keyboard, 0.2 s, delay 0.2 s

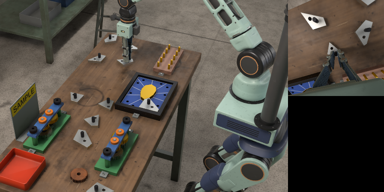R -37 1089 1672, 0 100 0, 40 0 92, 12. Base. Camera 1126, 2 62 79, 100 -3 0

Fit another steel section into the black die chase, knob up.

> a1 r5 x12
